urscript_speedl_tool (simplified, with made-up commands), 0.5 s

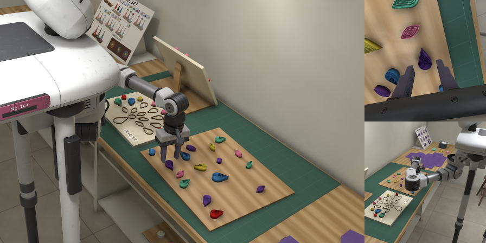R 68 992 1260, 0 100 1, -88 1 -48, 42. Base. Camera 1843, 6 55 83, 99 -11 0

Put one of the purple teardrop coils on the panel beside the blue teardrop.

speedl(in_tool([0.001, -0.001, 0.038, 0.00, 0.00, -0.02]), a=5)
rq_move(158)
set_base([0.000, 0.000, 0.000])
